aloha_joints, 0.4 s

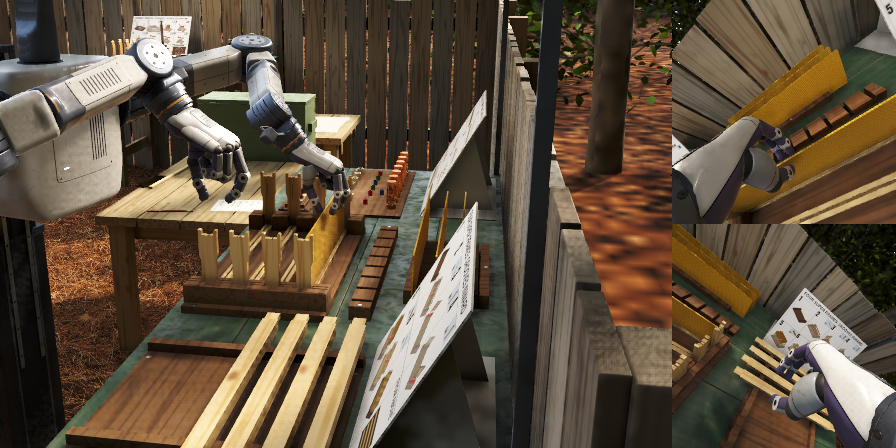R joints 99 44 -78 127 -109 89 -110, 471 -104 255, 0 -1 -100, 98 20 0, 29, tips 15 24 125, 24 69 126, 6 68 125, -10 40 66, -21 39 59. L joints 115 70 -124 132 46 -69 88, 490 292 123, 7 1 -100, -97 -24 -7, 12, tips 15 -33 124, 25 -60 126, 6 -60 125, -10 -40 60, -21 -38 55. Torso joints 676. Base. Camera 1124 -1193 603, -36 88 -30, 92 38 0
[1.999, 1.215, -2.170, 2.299, 0.806, -1.196, 1.531, 0.13, 0.015, -0.033, 0.124, 0.025, -0.060, 0.126, 0.006, -0.060, 0.125, -0.010, -0.040, 0.060, -0.021, -0.038, 0.055, 1.732, 0.776, -1.364, 2.209, -1.895, 1.545, -1.925, 0.31, 0.015, 0.024, 0.125, 0.024, 0.069, 0.126, 0.006, 0.068, 0.125, -0.010, 0.040, 0.066, -0.021, 0.039, 0.059, 0.676, 0.000, 0.000, 0.000]

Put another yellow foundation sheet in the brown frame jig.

[2.038, 1.155, -2.103, 2.141, 0.965, -1.168, 1.391, 0.23, 0.015, -0.028, 0.124, 0.024, -0.066, 0.126, 0.006, -0.065, 0.125, -0.010, -0.040, 0.063, -0.021, -0.039, 0.058, 1.729, 0.775, -1.366, 2.206, -1.898, 1.542, -1.927, 0.30, 0.015, 0.024, 0.125, 0.024, 0.069, 0.126, 0.006, 0.069, 0.125, -0.010, 0.040, 0.066, -0.021, 0.039, 0.059, 0.677, 0.000, 0.000, 0.000]
